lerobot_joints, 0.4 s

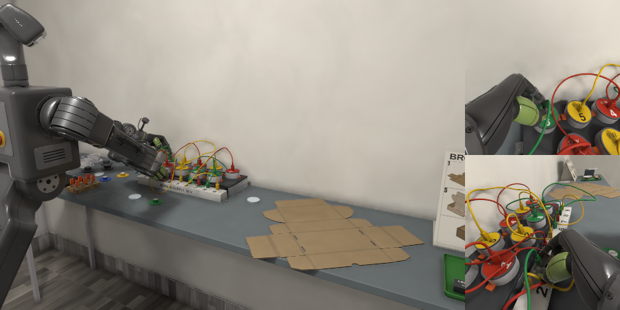R joints 56 -4 -84 64 3 -107 164, 577 -21 855, 70 -2 -72, 5 -100 8, 9, tips 15 29 125, 15 64 126, 6 43 74, -10 40 66, -22 39 59. L joints 73 20 -89 49 84 -17 49, 728 70 914, 18 -65 -73, -98 -16 -10, 0, tips 18 -36 124, 17 -52 125, 6 -44 64, -10 -42 57, -22 -41 52. Torso joints 431. Base. Camera -522 -1027 1339, 83 49 -26, 51 -86 0
{"right_j1.pos": 56.5, "right_j2.pos": -3.9, "right_j3.pos": -84.0, "right_j4.pos": 64.2, "right_j5.pos": 2.6, "right_j6.pos": -106.7, "right_j7.pos": 164.4, "right_grip.pos": 10, "right_thumb_x.pos": 15.0, "right_thumb_y.pos": 29.2, "right_thumb_z.pos": 124.8, "right_index_x.pos": 15.3, "right_index_y.pos": 63.9, "right_index_z.pos": 125.9, "right_middle_x.pos": 5.8, "right_middle_y.pos": 43.4, "right_middle_z.pos": 74.3, "right_ring_x.pos": -10.0, "right_ring_y.pos": 39.9, "right_ring_z.pos": 65.8, "right_little_x.pos": -21.6, "right_little_y.pos": 38.9, "right_little_z.pos": 59.4, "left_j1.pos": 73.4, "left_j2.pos": 20.5, "left_j3.pos": -89.4, "left_j4.pos": 48.6, "left_j5.pos": 84.5, "left_j6.pos": -17.4, "left_j7.pos": 48.8, "left_grip.pos": 0, "left_thumb_x.pos": 18.2, "left_thumb_y.pos": -36.1, "left_thumb_z.pos": 123.9, "left_index_x.pos": 17.2, "left_index_y.pos": -52.2, "left_index_z.pos": 125.1, "left_middle_x.pos": 6.3, "left_middle_y.pos": -43.7, "left_middle_z.pos": 63.8, "left_ring_x.pos": -9.7, "left_ring_y.pos": -41.9, "left_ring_z.pos": 56.7, "left_little_x.pos": -21.6, "left_little_y.pos": -41.2, "left_little_z.pos": 51.7, "t1.pos": 431.3, "forward.pos": 0.0, "left.pos": 0.0, "turn_left.pos": 0.0}

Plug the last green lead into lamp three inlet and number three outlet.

{"right_j1.pos": 56.6, "right_j2.pos": -4.0, "right_j3.pos": -84.0, "right_j4.pos": 63.7, "right_j5.pos": 2.7, "right_j6.pos": -106.4, "right_j7.pos": 164.3, "right_grip.pos": 10, "right_thumb_x.pos": 14.9, "right_thumb_y.pos": 29.2, "right_thumb_z.pos": 124.8, "right_index_x.pos": 15.1, "right_index_y.pos": 63.7, "right_index_z.pos": 125.9, "right_middle_x.pos": 6.2, "right_middle_y.pos": 43.2, "right_middle_z.pos": 74.3, "right_ring_x.pos": -10.0, "right_ring_y.pos": 39.9, "right_ring_z.pos": 65.8, "right_little_x.pos": -21.1, "right_little_y.pos": 39.0, "right_little_z.pos": 58.7, "left_j1.pos": 68.0, "left_j2.pos": 18.2, "left_j3.pos": -82.0, "left_j4.pos": 43.1, "left_j5.pos": 95.6, "left_j6.pos": -17.4, "left_j7.pos": 25.2, "left_grip.pos": 1, "left_thumb_x.pos": 17.0, "left_thumb_y.pos": -55.9, "left_thumb_z.pos": 116.0, "left_index_x.pos": 20.0, "left_index_y.pos": -32.2, "left_index_z.pos": 116.1, "left_middle_x.pos": 6.2, "left_middle_y.pos": -44.5, "left_middle_z.pos": 62.6, "left_ring_x.pos": -10.8, "left_ring_y.pos": -42.9, "left_ring_z.pos": 55.7, "left_little_x.pos": -21.3, "left_little_y.pos": -41.3, "left_little_z.pos": 51.6, "t1.pos": 430.9, "forward.pos": 0.0, "left.pos": 0.0, "turn_left.pos": 0.0}
